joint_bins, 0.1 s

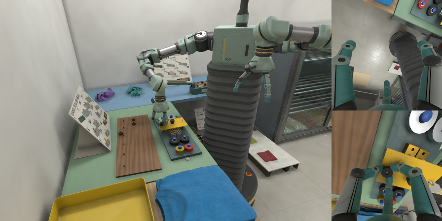R joints 59 65 -85 113 -137 87 87, 393 -348 84, 0 0 -100, -48 88 0, 22, tips 0 -18 146, 19 7 146, -12 14 146. L joints 100 33 -84 113 -119 120 -50, 435 122 361, 0 0 -100, 0 -100 0, 142, tips 0 82 147, 71 -41 147, -71 -41 147. Torso joints 497. Base. Camera 1268 94 674, -80 -38 -46, -41 91 -4

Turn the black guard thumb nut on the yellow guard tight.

130 129 128 130 129 131 127 46 128 126 128 129 129 128 126 129 128 128 128 128 128 128 128 128 255 128 128 128 128 128 128 128 128 128 128 128 128 128
